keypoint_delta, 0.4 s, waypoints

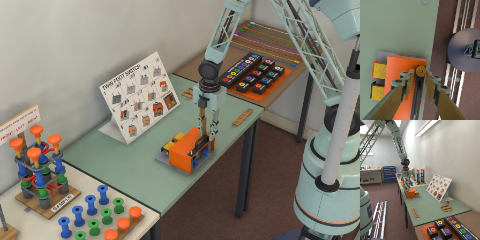R 135 1314 1700, 1 100 0, 81 -1 -58, 33. Base. Camera 1443, 1 59 81, 100 -1 0

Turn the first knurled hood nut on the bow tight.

R520500519501500495493500501 B500501500
